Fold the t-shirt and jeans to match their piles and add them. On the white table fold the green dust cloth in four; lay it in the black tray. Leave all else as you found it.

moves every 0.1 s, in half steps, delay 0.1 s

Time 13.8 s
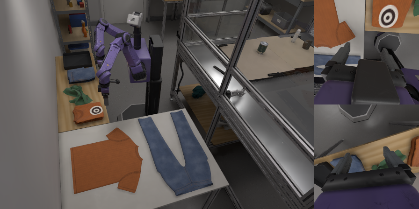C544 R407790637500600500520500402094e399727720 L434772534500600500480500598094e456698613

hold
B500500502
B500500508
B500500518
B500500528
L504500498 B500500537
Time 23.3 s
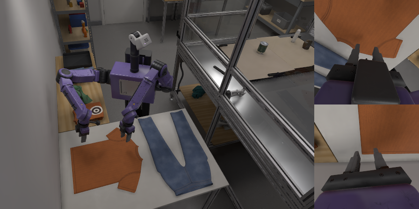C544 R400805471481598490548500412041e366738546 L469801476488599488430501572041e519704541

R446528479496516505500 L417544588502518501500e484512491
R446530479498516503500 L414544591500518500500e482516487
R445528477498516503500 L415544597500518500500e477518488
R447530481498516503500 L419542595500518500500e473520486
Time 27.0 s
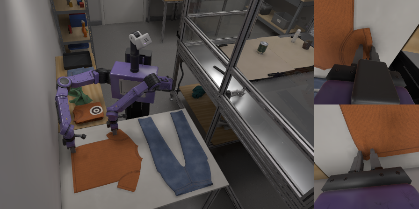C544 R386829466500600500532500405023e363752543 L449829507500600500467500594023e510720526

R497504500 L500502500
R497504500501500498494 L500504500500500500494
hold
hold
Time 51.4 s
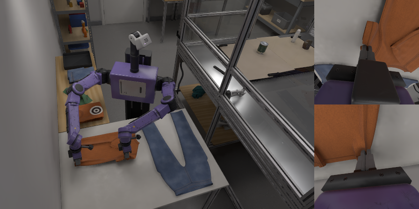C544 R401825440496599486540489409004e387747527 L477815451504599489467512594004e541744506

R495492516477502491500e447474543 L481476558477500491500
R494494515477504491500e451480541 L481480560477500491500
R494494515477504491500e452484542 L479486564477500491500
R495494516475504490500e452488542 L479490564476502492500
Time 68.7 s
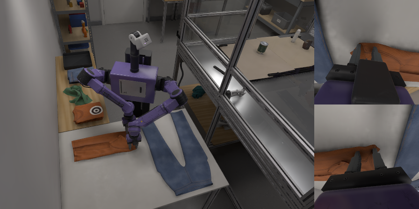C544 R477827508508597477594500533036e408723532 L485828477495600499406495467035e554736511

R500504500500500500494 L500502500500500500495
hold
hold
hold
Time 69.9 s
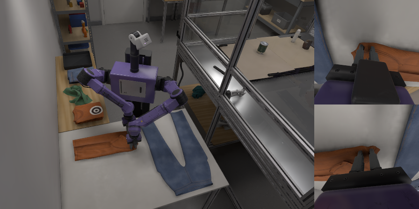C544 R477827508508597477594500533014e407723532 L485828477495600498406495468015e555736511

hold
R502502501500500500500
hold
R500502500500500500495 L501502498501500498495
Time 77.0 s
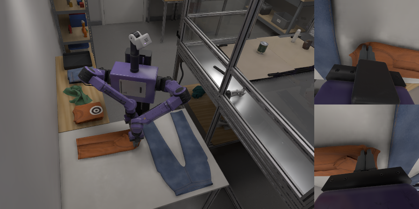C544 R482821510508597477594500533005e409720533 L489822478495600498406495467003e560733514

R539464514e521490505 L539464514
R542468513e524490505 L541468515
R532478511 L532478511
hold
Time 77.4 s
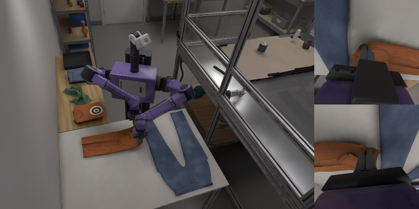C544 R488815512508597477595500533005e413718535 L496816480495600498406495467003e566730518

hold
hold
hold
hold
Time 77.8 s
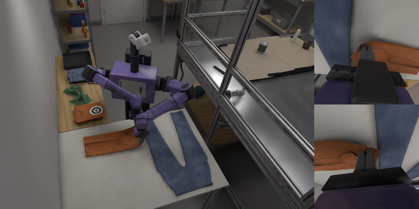C544 R490814512508597477594500533005e414718535 L497815481495600498406495467003e568730519

hold
L502500501
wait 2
R521496508 L520496507501500498500
R555490520 L552490518502502497500
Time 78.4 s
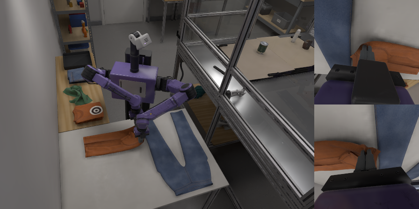C544 R490814512508597477594500533005e414718535 L497815481495600498406495467003e569729520

R577480526 L571482524502502494500
R577470526 L574472527502500494500e557494541
R556456518 L556460521502500494500e541492535
R527444510 L531450512502500494500e524488528
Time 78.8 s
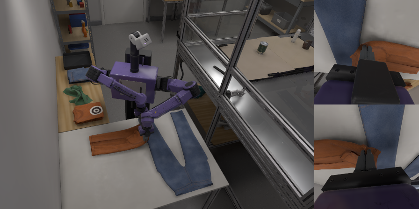C544 R501811516507597477595501533005e423718535 L508812485498600499406497467003e578728526

R506434502 L511440505
R496430499 L500432500
R482434494 L488434496501500498500
R464442489 L470440491
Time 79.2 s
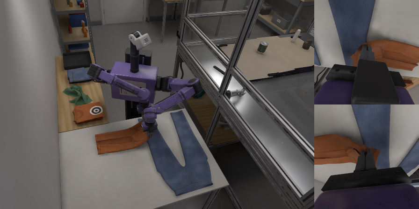C544 R503800517508597477594500533005e420714538 L511802486500600500405500467003e579724530

R442452481e436482520 L450452484e455478484
R423460474e425484522 L432460475
R417470472501500498500 L423468474
R418476473 L421476473500500500500
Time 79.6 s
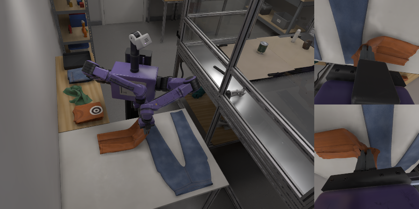C544 R495792514508597477594500533005e412712540 L504794483500600500405500467003e573721528

R423484474502500497500 L424484475501500498500
R424488475502500497500 L427488474501500496500
R424492475502500494500 L429492476502500494500e421502473
R423492474502500494500 L429494476502500494500
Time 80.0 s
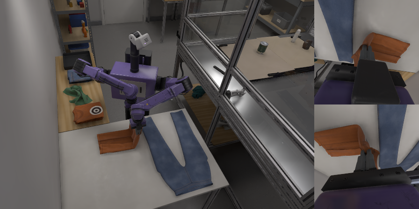C544 R480789509510597478594497533005e395713544 L490790478502600501406503467003e555719522

R422494475502500494500 L426496476502500494500
R420496474 L424496475501500496500
R436498479502502497500 L438498480501500496500
R462500487 L462498487
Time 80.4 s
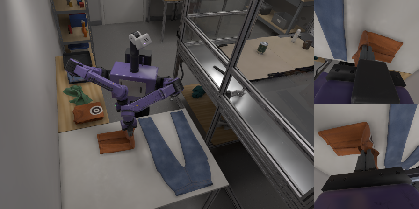C544 R467788504514597479594494533005e382717548 L477789474506600503406506467003e541721518

hold
hold
L504500501
hold
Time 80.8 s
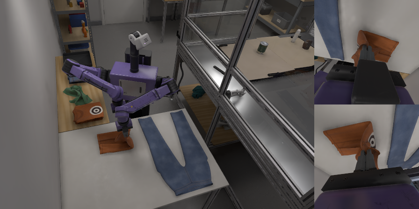C544 R464788503514597480594493532005e381718548 L474789473507600503406507467003e539721518

hold
L499500502
hold
hold
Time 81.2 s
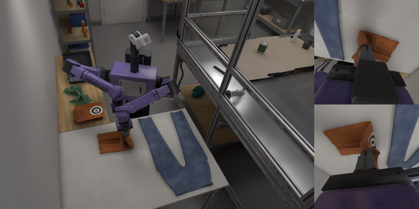C544 R464788503514597480594493532005e381718548 L474789473507600503406507467003e539721518

hold
hold
hold
hold
hold
hold
hold
hold
hold
hold
hold
hold
hold
hold
L500500500
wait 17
R480508498500500497500 L480508498
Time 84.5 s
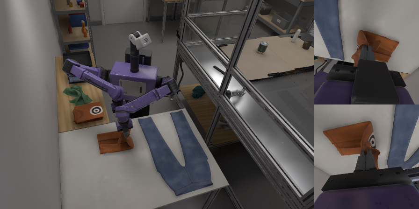C544 R464788503514597480594493532005e381718548 L474789473507600503406507467003e539721518

R459518495501500496500 L459518495e462520487
R442526495502500494500 L443526493500500497500e446528486
R437530494503500492500 L439530493
R440534494502500494500 L443532493
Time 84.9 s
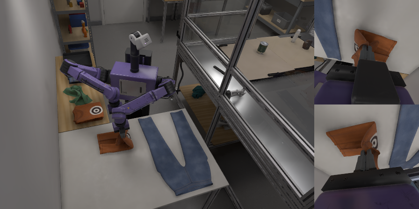C544 R457791503517597480594490532005e376720550 L468792472507600503406508467003e534723517

R445536495502500494500e455528524 L447534494500500500500
R450538494502500494500 L450536494500500500500
R450540494502500494500 L450538494
R451542492502500494500 L450540494
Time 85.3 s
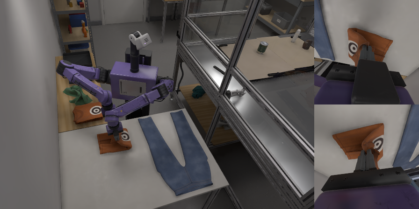C544 R447798501521596481594486532005e366727555 L458799471508600503406509467003e522730515

R450544494502500494500 L450544494
R455546494502500494500 L453546493
R455550494504500495500 L456548493
R457552494504500495500 L459550492
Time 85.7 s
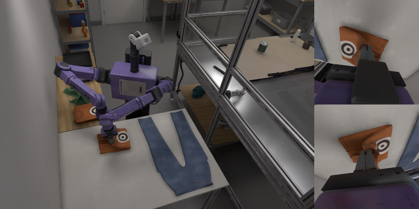C544 R440804500524595482593482532005e361732558 L450806470508600503406509467003e515735514

R460554493502500494500 L460552493
R462554495502500494500 L462554495
R464556496503500492500 L465554494e459558502
R466556495503500492500 L466554495e462560505
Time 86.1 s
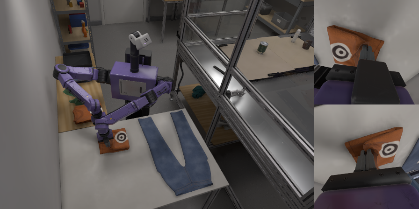C544 R432815499528595484592478532005e356739561 L443816469508600503406509467003e505745515

R469554495503500492500 L469552495
R479538495 L480538498
R488520499
R497506500 L498506499
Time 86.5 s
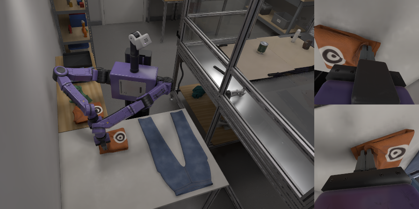C544 R428822498532594486591474531005e354744562 L439823468508600503406509467003e501753516

hold
L500500500
hold
R500500500500500500513 L500500500500500500513
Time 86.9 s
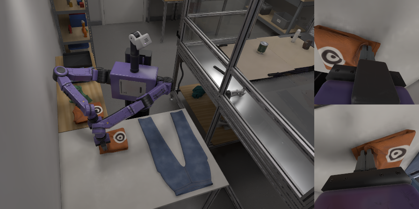C544 R428822498532594486591474531005e354744562 L439823468508600503406509467003e501753516

L500500500
R498498499 L498500499
R495498496 L494498498
R494496495 L492496497
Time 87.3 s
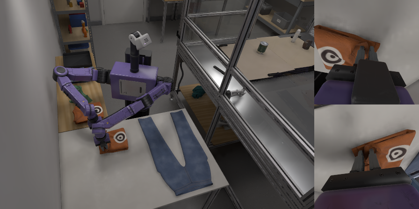C544 R428822498532594486591474531018e354744562 L439823468508600503406508467016e500754516

R485490494498500503500 L487490493498500503500
R473482493496500509500 L481484492494500508500
R466476493495500514500 L474478491491500513503
R466474493494500515500 L471476492488500516500
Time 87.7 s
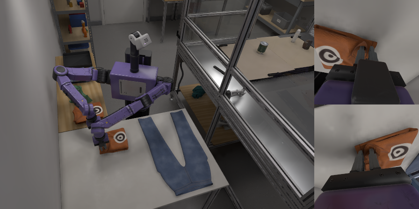C544 R424820497528595484592478532018e353743564 L436821466505600500406504467019e499754517

R467474494494502515500 L471474492488500516500e516474495
R469474495492506514500 L474476491487500515500e515474493
R468476499491508513500 L473474493485500514500e511474495
R469478502492508511500 L472476494483500513500
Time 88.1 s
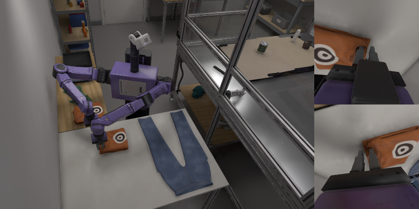C544 R419815496520596479594487530018e352741567 L431817465496600493406494467019e501749516

R470478503492508511500 L474474496483498510500
R472478504492508511500 L476474495483498510500
R475478507491508513500 L478474496483498510500
R477478508491508513500 L478476496485498511500
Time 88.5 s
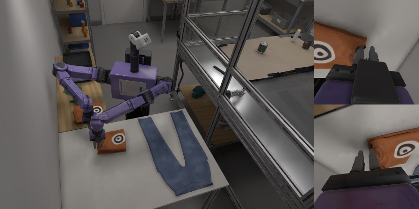C544 R414812497513596473596495526018e351741572 L427812464490598483407485467019e503744517

R484484508493506510500 L484480498487500508500
hold
L496496499496500502500
hold
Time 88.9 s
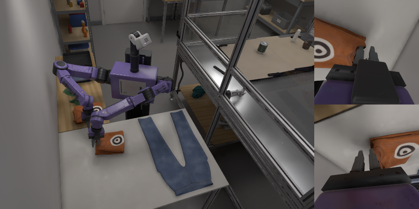C544 R411810498508595470597500524018e350741574 L425810464487596477407480468019e503741518

L500500500
hold
R500498500
hold
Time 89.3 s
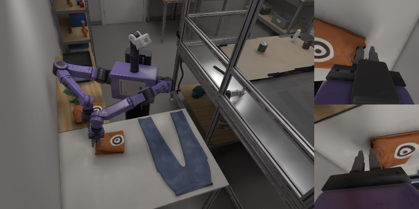C544 R411810498508595470597500524018e350741574 L424810464487596477408479468019e503741518

hold
hold
L498498499
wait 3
L500500500
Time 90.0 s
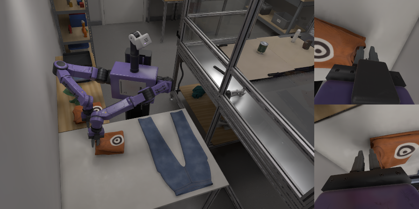C544 R411810498508595470597500524018e351741574 L424810464487596477408479468019e503741518

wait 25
R499500502 L503502500
R495494511502504501500 L507516497506502499500
R489488522502510501500 L512532497514502498500
R487484528502516501500 L516542499520502497500
R486484529503516500500 L517540500520502497500
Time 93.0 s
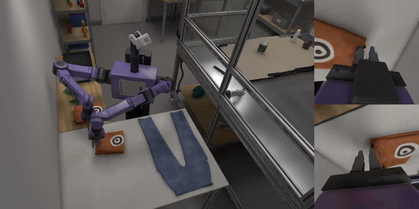C544 R410808500506595470598500521018e349742577 L426813463487597481407482468019e503745517

R486484529504516501500 L514530508517504497500
R488484531504516501500 L509522514516502499500
R489486529504518501500 L504514528514502498500
R490488527504518501500 L497508538511502498500
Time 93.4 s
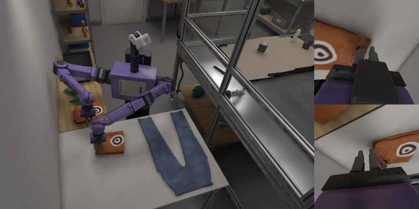C544 R408806505504596472599500511018e348745581 L428818465488599492406486467019e503749516

R490490527504516501500 L490502545508502499500
R491490526504516501500 L487496545e507486500
R490490525502518501500e494522515 L485490541502500501500
R491492523502520501500e493524513 L485486534
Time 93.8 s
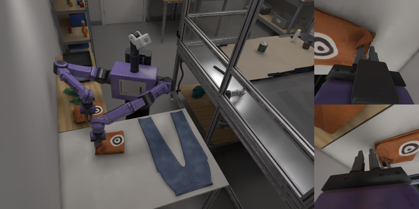C544 R406804509501596473600500503018e347746583 L426819471489599496406488468019e503747516

R492492521502520501500e493528510 L486478522499500502500
R494494523502522501500e494522508 L487470515499500504500
R495494521500522500500e496518509 L487462508
R494496518500522500500e496516509 L489458505498498506500
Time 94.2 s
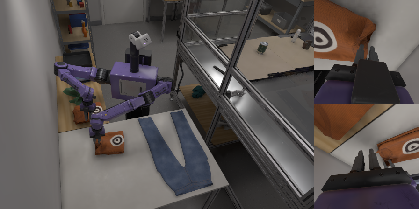C544 R405803513497597474599500489018e346752586 L423815476487599496406486468019e504744517

R496496512e496514505 L492468501
Re499506502 L496482502499500502500
hold
R499500502
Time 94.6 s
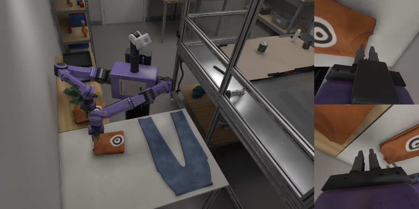C544 R404802515495597474598500481018e346753586 L422810476485599495407484467019e504742517

L500500500
hold
R500500500
hold
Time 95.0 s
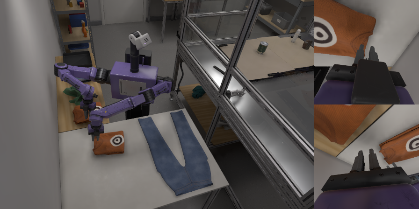C544 R404802515495597474598500481018e346753586 L422810476486599495407485468019e504742517

hold
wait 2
R530498492501494508508 L523492482498502506507
R559498486501488516515 L547486465497504510512
R587498479502484524500 L570480452497506515500
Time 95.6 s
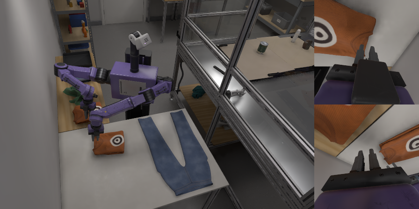C544 R406802515494596475598502483032e348746581 L423809475484599494407483468030e508740516

R598500477502482524507 L578484453495506516505
R597500479502480524500 L577486459495506516500e598480474
R593502481502480521506 L572490468495506516506e597484479
R592502485501480523500 L569494476497506515500e596492483
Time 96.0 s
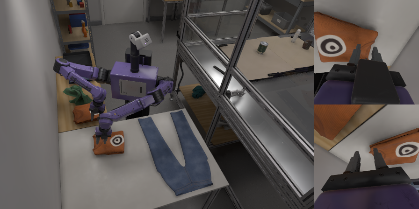C544 R421802511482595475598517493046e362727562 L436807467475596492408474472042e524736511

R595502485502482524500 L569496483497506515504e594492489
R601504487500484527500 L570498492495508516500e596494493
R609508490500484527505 L573500501494508518504e602494499
R612516492499486529500 L579506510495508521500e612500505
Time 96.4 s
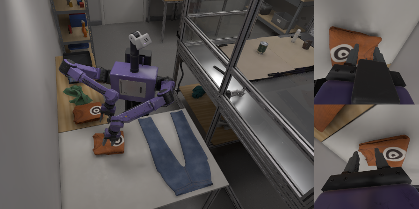C544 R435802508472592474596529502046e377720549 L446806465467594491409466476046e536735510

R611522494499486529503 L584512517496508522504e622512509
R600528491499488529500 L584518521495508524500e624524513
R587536489497488528500 L578526522495508524500
R563544481497488525500 L559536518496508522500
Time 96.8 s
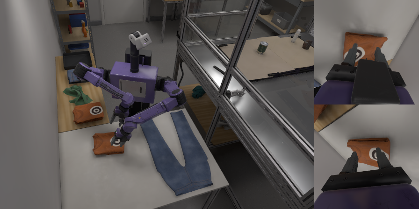C544 R453806507458586471588546509054e405717537 L460807467454588490414453481054e556736511

R541550478498490520500 L538542513497506518500
R520538480 L518534506499504512500
L506520502499502504503
R501506496
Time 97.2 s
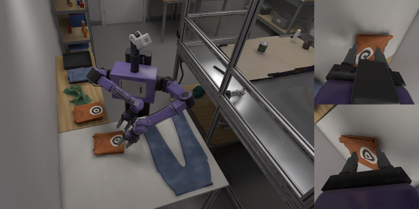C544 R463814504449579467581557513054e423721532 L468814469444582490419443486054e569743513

L499500502500500500500
hold
L502500501
hold
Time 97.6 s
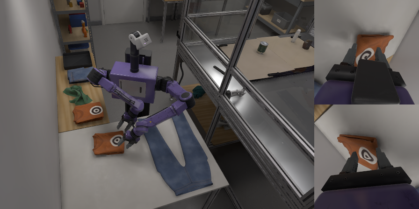C544 R463814504449580467581557513054e423721532 L468814469444582490419443486057e569743513

hold
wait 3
R499500502 L497500500
R497500500
hold
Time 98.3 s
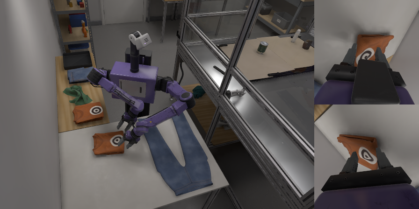C544 R462814504449580467581557514054e423721532 L468814470444582490419443486057e569743513

hold
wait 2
R497506498 L496506499
R491514496 L490514500
R484524491 L484524498
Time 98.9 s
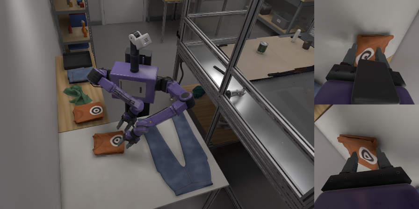C544 R462814503449580467581557513054e423721532 L468815470444582490419443486057e569743513

R481528489 L480530498
R479530488 L476532495
R479530488 L478532496
R483528490 L480528498
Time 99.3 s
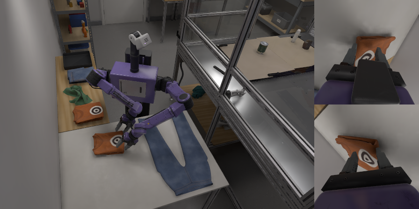C544 R459818502449580467581557513054e422723531 L465819469444582490419443486057e565744511

R485524489 L485522497e487518491
L491516499e492514494
R495508496 L494508498
R497504500502500501503
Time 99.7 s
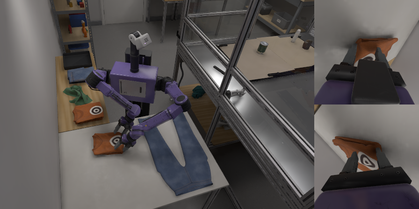C544 R457822500450580467581557514053e421725529 L462823469444582490419443486057e562747509

hold
hold
hold
hold
